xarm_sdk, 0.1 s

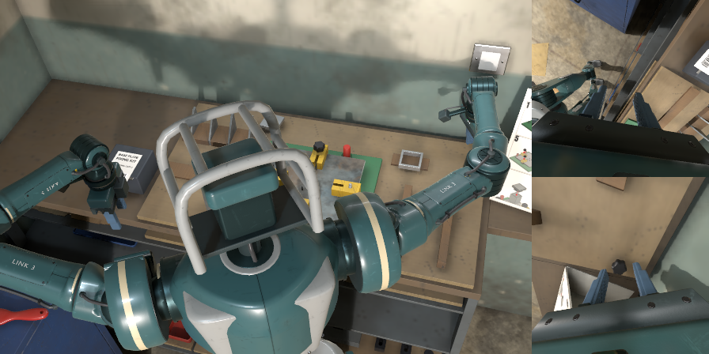R 442 -661 70, 0 -10 -100, 100 -2 0, 44. L 366 265 221, 0 0 -100, 96 -27 0, 48. Base. Camera -535 24 1280, 65 -8 -76, -22 -97 -9
right.set_servo_cartesian([442.1, -660.6, 70.1, -179.9, 5.5, 89.0])
right.set_gripper_position(340)
left.set_servo_cartesian([365.8, 265.0, 221.4, -179.9, 0.2, 74.2])
left.set_gripper_position(370)
base.move(0.0, 0.0, 0.0)

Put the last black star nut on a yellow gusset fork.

right.set_servo_cartesian([445.3, -669.9, 69.4, -179.9, 6.2, 91.6])
left.set_servo_cartesian([365.4, 265.0, 221.5, -179.9, 0.2, 74.2])
base.move(0.0, 0.1, 0.0)
